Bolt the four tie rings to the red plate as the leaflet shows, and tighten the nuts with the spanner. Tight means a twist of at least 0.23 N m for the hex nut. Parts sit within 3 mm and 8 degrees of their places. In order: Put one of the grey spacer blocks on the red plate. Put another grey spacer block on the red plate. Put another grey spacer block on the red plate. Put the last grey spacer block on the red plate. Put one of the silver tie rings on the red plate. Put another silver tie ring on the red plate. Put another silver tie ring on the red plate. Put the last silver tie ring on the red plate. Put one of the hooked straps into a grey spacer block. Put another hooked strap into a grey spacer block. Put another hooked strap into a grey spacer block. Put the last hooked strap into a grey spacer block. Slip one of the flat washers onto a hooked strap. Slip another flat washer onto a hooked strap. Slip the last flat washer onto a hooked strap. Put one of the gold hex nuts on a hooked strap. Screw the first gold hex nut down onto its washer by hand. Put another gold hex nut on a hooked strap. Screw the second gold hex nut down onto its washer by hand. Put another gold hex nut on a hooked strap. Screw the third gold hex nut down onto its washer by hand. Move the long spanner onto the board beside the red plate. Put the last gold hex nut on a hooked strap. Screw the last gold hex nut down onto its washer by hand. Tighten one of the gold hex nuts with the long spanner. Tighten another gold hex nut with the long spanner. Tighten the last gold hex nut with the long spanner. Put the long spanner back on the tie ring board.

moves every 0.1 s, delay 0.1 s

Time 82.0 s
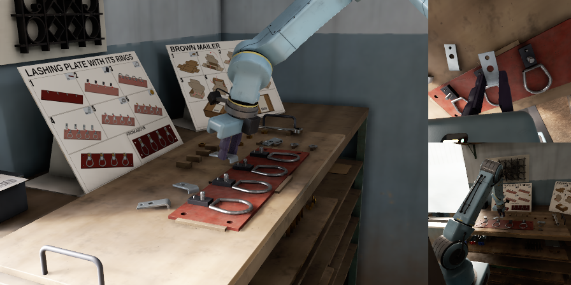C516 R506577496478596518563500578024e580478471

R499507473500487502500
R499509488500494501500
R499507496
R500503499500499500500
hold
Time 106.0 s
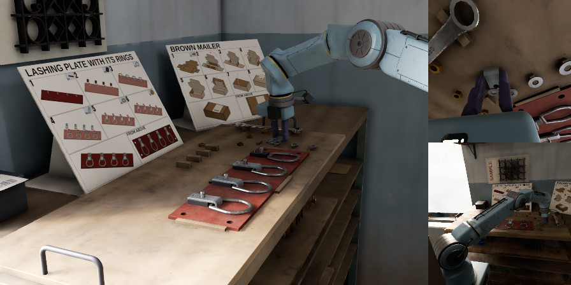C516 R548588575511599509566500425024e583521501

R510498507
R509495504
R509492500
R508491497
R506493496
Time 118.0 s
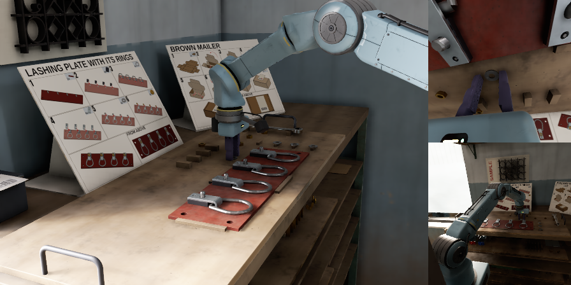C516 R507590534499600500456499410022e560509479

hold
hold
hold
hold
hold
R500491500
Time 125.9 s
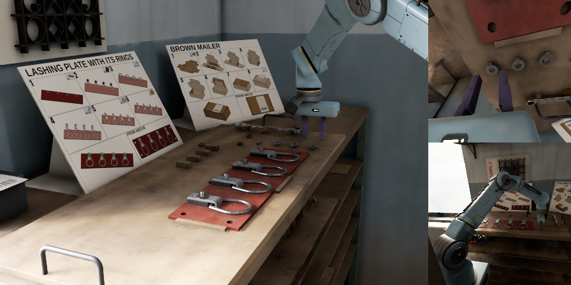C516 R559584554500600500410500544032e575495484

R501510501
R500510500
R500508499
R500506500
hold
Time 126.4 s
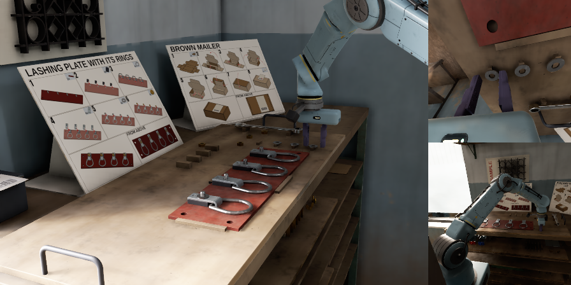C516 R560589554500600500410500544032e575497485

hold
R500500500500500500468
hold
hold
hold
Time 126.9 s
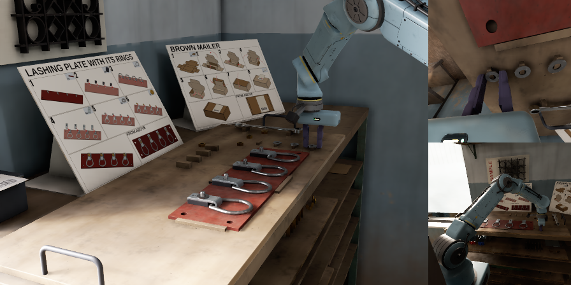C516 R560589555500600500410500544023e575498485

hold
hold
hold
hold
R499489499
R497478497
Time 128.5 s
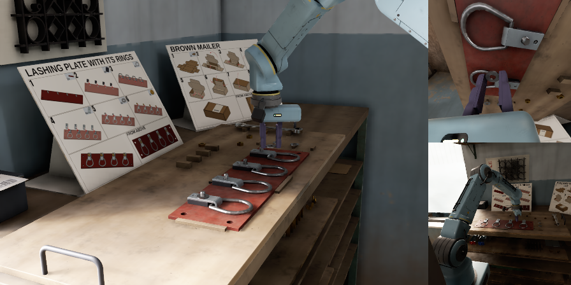C516 R523578514500600500400500504023e562483458

R460501454500486500500
R461500455500487500500
R464500458500487500500
R467501462499488500500
R478504474499492501500
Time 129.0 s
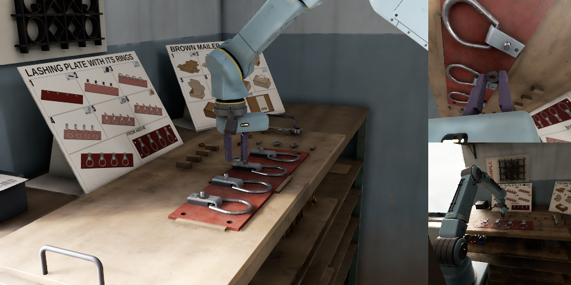C516 R502579492500600500402500479023e554484446

R489508487500496501500
R496506496
hold
hold
hold
hold
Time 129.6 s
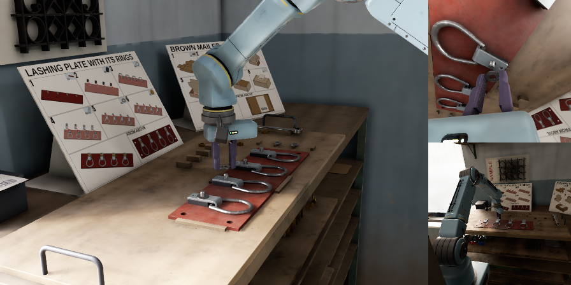C516 R499581488500600500403500476023e552486445

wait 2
R501501495500500499500
R502503492
R502505493
R501507497
R500508499
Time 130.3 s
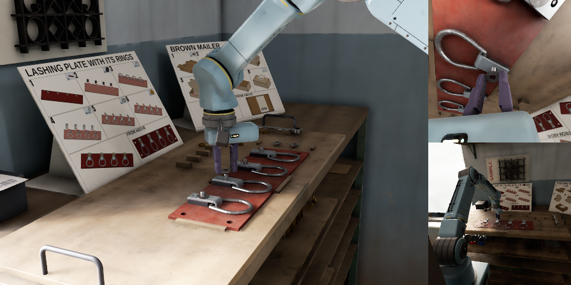C516 R500583486500600500403500476023e552486443

R500508499
R500506500
R500504500
hold
hold
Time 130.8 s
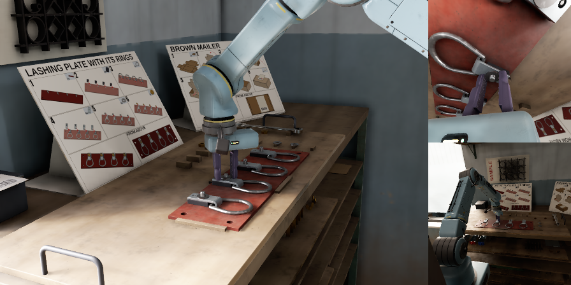C516 R500586485500600500403500476023e551487444

R500501500500500499510
R500501500500500499509
R500501500500500500500
hold
hold
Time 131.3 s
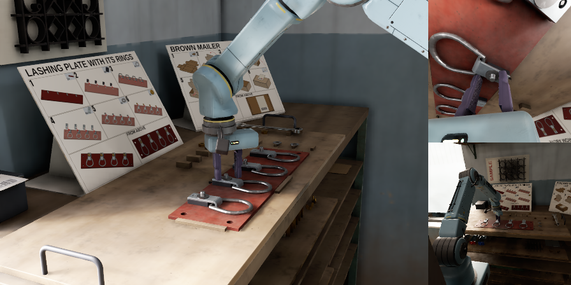C516 R500586485501600500403501476032e551487444

hold
R499499500
R498496500
R499489502500501500500
R504483507500502500500
R514486522500506500500
R523492538500510500500
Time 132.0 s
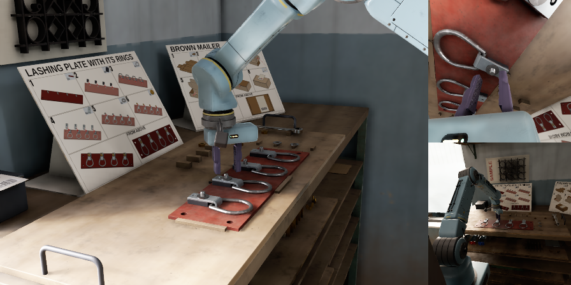C516 R501580487501600500402501478032e553485445

R527497547500512500500
R528499548500513500500
R529501549500514500500
R530500549500514500500
R529500548500513500500
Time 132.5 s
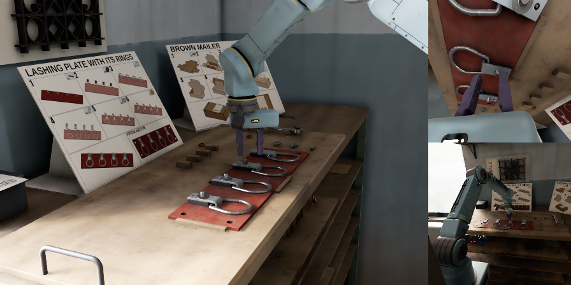C516 R516579512501600500400501502032e559487459

R529500549500513500500
R530501549500513500500
R529501548501513501500
R529500549501513501500
R530500548500513500500
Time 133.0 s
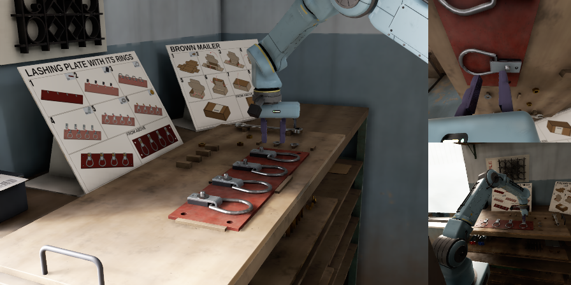C516 R533579539500600500404500526032e566494474

R528500545500512500500
R524501540501511500500
R516504527500507500500
R508507513500504500500
R503505505
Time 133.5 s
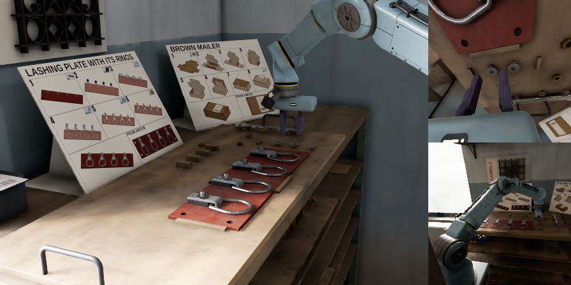C516 R545580558500600500410500543032e571503486

hold
hold
hold
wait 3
R504504502
R507508504
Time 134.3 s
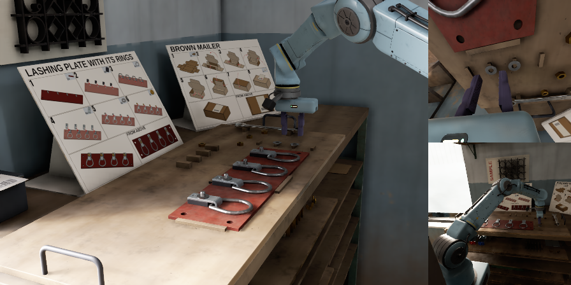C516 R546582559500600500410500544032e571503486

R506511503
R503511502
R502510501
R501510500
R500508499
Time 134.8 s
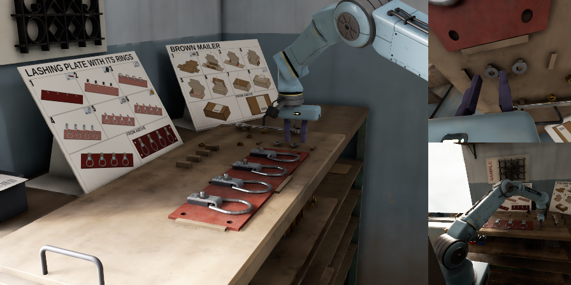C516 R548587560500600500410500544032e572506488

R500506500
hold
hold
R500500500500500500468
hold
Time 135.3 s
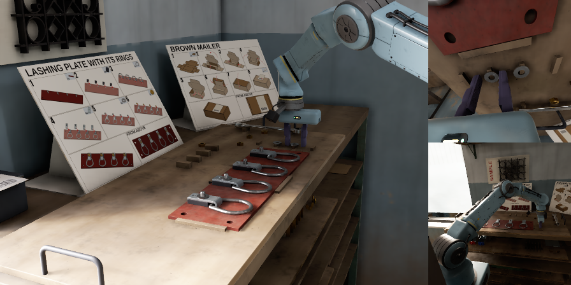C516 R548589560500600500410500544030e571507488

hold
hold
hold
hold
hold
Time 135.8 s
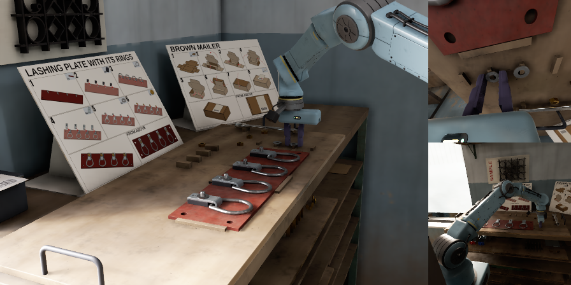C516 R548589560500600500410500544023e571507488

hold
R499489500
R497478497500499500500
R488474484500493500500
R477480469500487500500
R468487459500483500500
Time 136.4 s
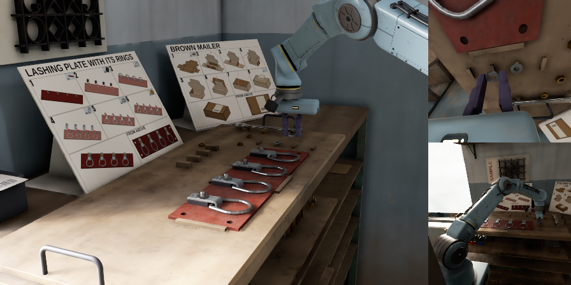C516 R543580553500600500406500535023e570499482

R466496456500481500500
R465500455499480500500
R466500454499481500500
R466500454500481500500
R466500455500481500500
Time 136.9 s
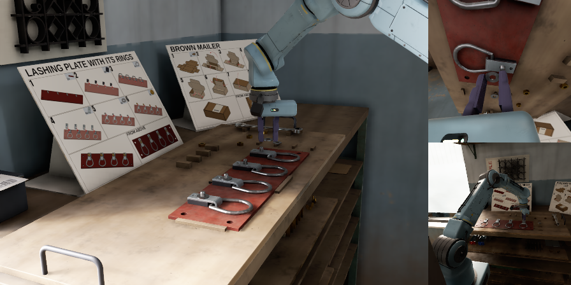C516 R526579532500600500400500503023e564492471

R468500458500482499500
R472501463500484500500
R481504474500489500500
R491507488500495500500
R497506497
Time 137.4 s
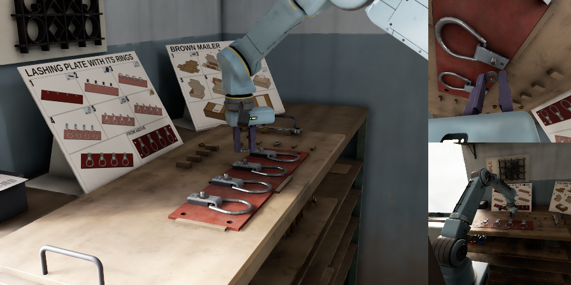C516 R511580513500600500403500476023e558489460

hold
hold
R500500500
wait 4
R501501495
R503502491
R502504492500500499500
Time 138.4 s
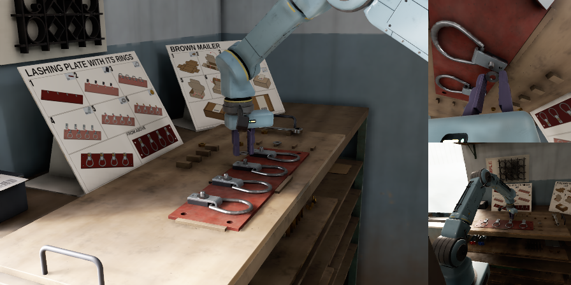C516 R511581512500600500403500476023e558488459

R501507496e495503496
R500509498
R500508499
R501507500
R501508500
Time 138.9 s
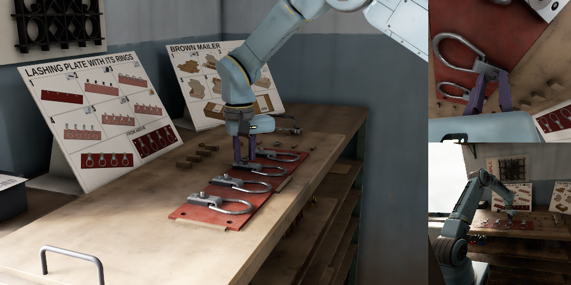C516 R512584510501600501403501476023e556489458

hold
hold
hold
R500500502
R499495504
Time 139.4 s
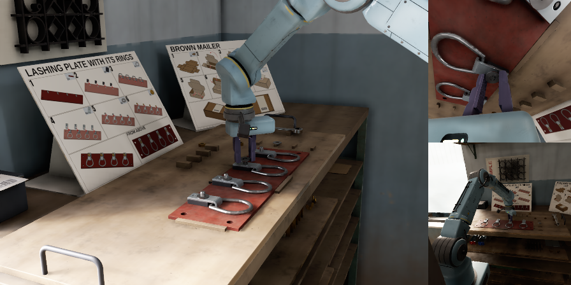C516 R512584510501600501403501476022e556490458

R499492507
R499491508
R499495506
hold
hold
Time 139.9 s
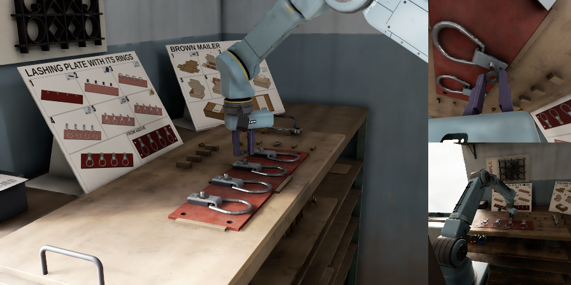C516 R511581513501600500403501476022e557490459

hold
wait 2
R501501496494500503500
R502502492489500506500
R502505493491500506500
R500507495495499504500
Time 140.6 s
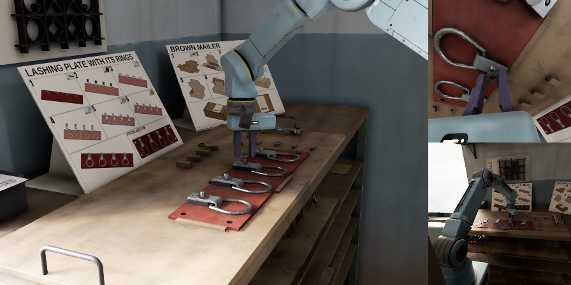C516 R512582511495599491403493476022e559489462

R500508498
R500507500
R500505500
hold
hold
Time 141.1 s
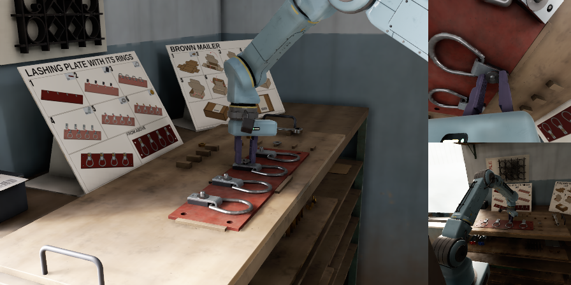C516 R512585510493599488403490476022e560490465

R500501500500501500510
hold
hold
hold
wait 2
R499499500
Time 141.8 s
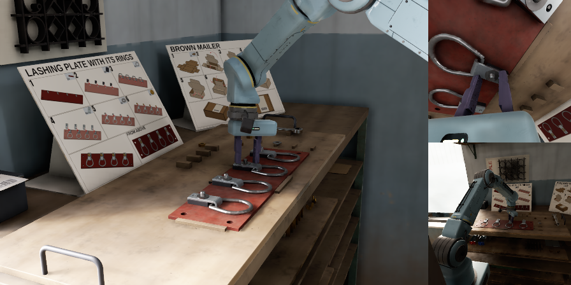C516 R511585510493599488403490476032e560490464

R498497500
R500490503500501500500
R503484508500503500500
R510486524501509499500
R515494539502514499500
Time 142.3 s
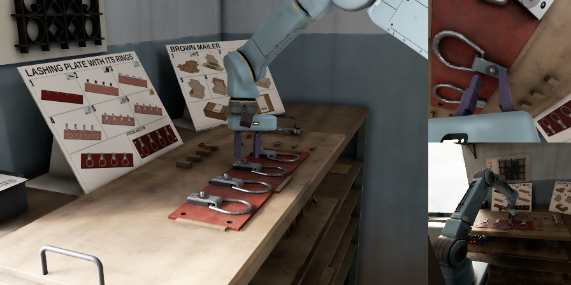C516 R512580512493599489402491480032e562489465

R519499548503517498500
R520500549503518498500
R520501549503519497500
R521501551503519497500
R521500551503519497500
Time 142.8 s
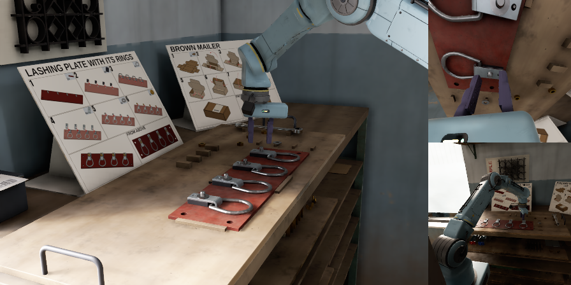C516 R523579538495600496401496513032e564499477

R521500550502519497500
R519501545502517497500
R516502538502514498500
R511504525502509499500
R506507513501505499500
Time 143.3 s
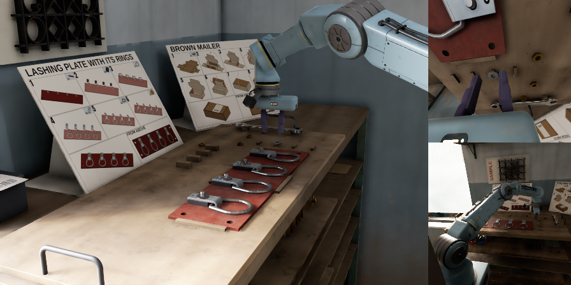C516 R534579562500600500409500542032e568514490

R501505504
R500502501
hold
hold
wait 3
R504504503
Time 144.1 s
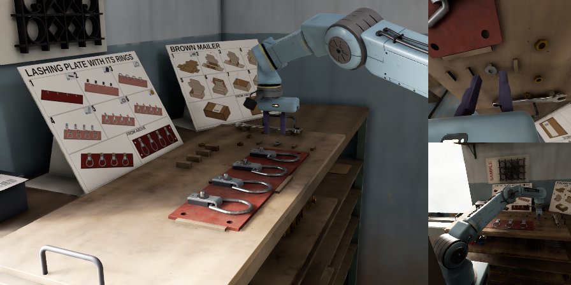C516 R535581564500600500410500544032e568516491

R508507505
R507510504
R503510501
R501511500
R501510501
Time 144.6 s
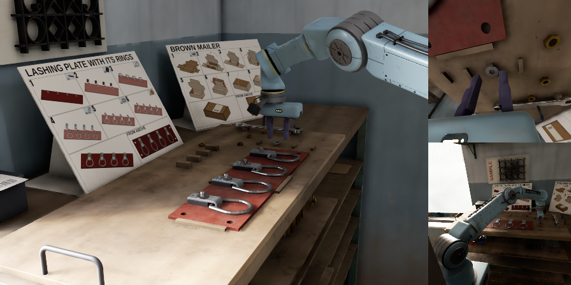C516 R537586565500600500410500544032e569518492

R500508500
R499505500
R499503500
R500501500
hold
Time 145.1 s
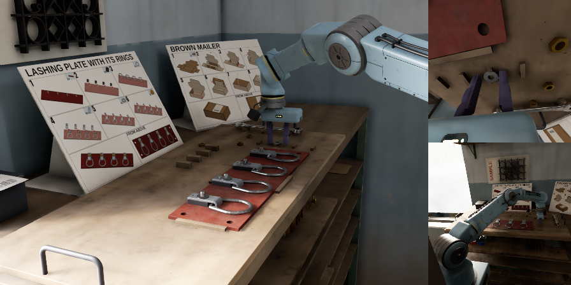C516 R537589565500600500410500544032e569519492

hold
R500500500500500500467
hold
hold
hold
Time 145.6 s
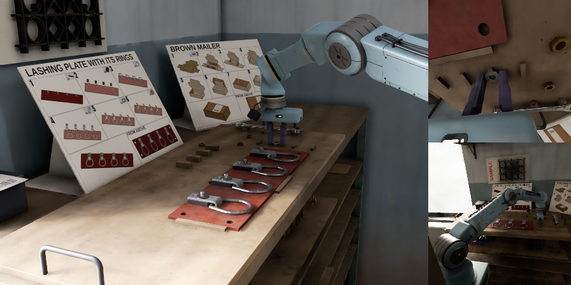C516 R537589565500600500410500544023e569519492

hold
hold
hold
hold
R500489500
R498479497500497500500
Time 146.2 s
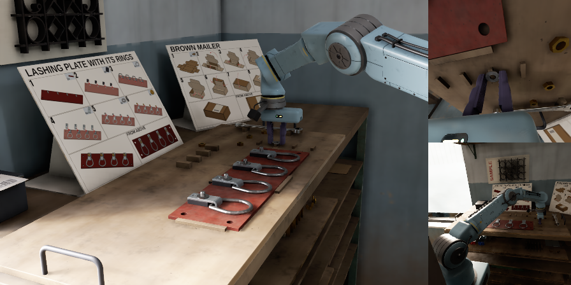C516 R537587565500600500410500544023e569518492

R492475484500488500500
R484480470499478500500
R479487458499470500500
R478495455500467500500
R479499457500469500500
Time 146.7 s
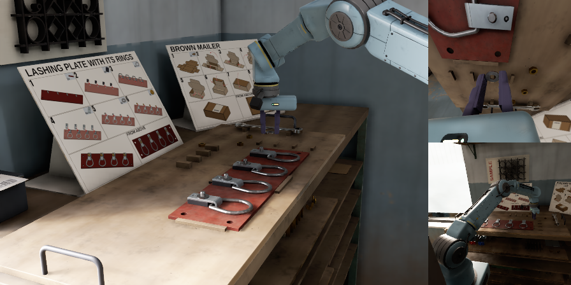C516 R529579549500600500400500503022e566502481

R483501465500474499500
R489504478500483499500
R494506488500492500500
R498505496499497500500
hold
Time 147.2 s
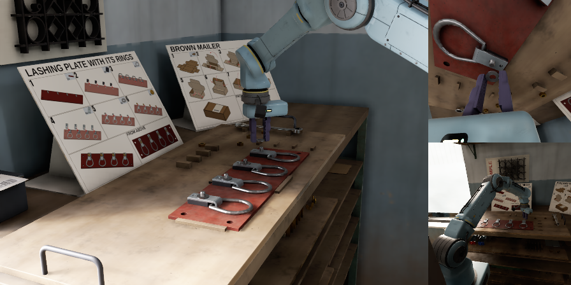C516 R523580538500600500403500476022e563497475

hold
hold
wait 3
R501501495
R502503491
R502505492
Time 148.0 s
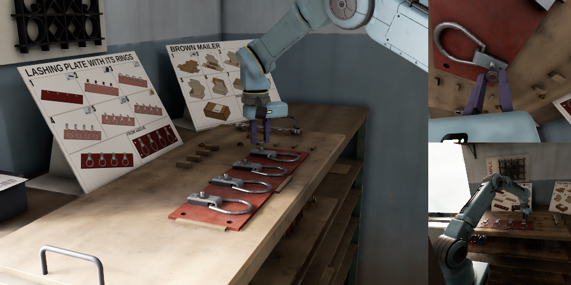C516 R523581536500600500403500476022e563496474

R501507496
R501508498
R500508499
R500507500
R500505500
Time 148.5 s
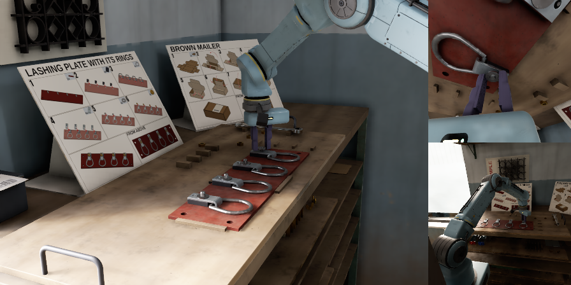C516 R524585535500600500403500476023e563496474

hold
hold
R500501500500500500510
R500501500500500500509
hold
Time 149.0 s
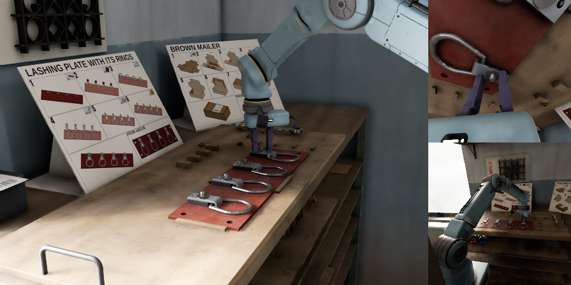C516 R524585535500600500403500476032e563497474

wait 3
R499499500
R498497500
R498489501500497500500
R499483504499492499500
R500486513495479498500
